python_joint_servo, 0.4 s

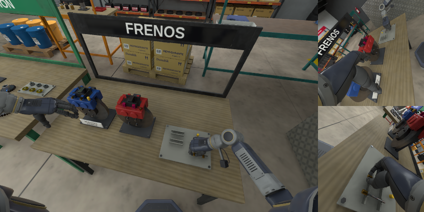R joints 82 35 -99 88 70 -68 -72, 387 -190 34, 0 0 -100, 23 97 0, 0, tips 15 37 124, 16 59 125, 7 44 68, -10 40 61, -21 40 55. L joints -102 -62 123 73 99 -100 -78, 437 413 277, 11 -13 -99, -35 92 -16, 96, tips 15 12 123, 21 -106 124, 4 -106 125, -13 -107 122, -28 -104 102. Torso joints 645. Base. Head 0 49. Camera 111 1 743, 66 0 -75, 0 -100 0
right.servo_j([1.430, 0.616, -1.721, 1.528, 1.229, -1.195, -1.262])
right.gripper.move(0.000)
right.move_thumb(0.015, 0.037, 0.124)
right.move_index(0.016, 0.059, 0.125)
right.move_middle(0.007, 0.044, 0.068)
right.move_ring(-0.010, 0.040, 0.061)
right.move_little(-0.021, 0.040, 0.055)
left.servo_j([-1.781, -1.088, 2.145, 1.273, 1.724, -1.743, -1.359])
left.gripper.move(0.096)
left.move_thumb(0.015, 0.012, 0.123)
left.move_index(0.021, -0.106, 0.124)
left.move_middle(0.004, -0.106, 0.125)
left.move_ring(-0.013, -0.107, 0.122)
left.move_little(-0.028, -0.104, 0.102)
torso.move(0.645)
base.move(0.000, 0.000, 0.000)
head.move(0.001, 0.850)

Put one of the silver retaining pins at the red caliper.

right.servo_j([1.401, 0.644, -1.687, 1.661, 1.211, -1.254, -1.119])
right.move_thumb(0.016, 0.050, 0.120)
right.move_index(0.018, 0.047, 0.121)
right.move_middle(0.007, 0.044, 0.064)
right.move_ring(-0.010, 0.041, 0.058)
right.move_little(-0.021, 0.040, 0.052)
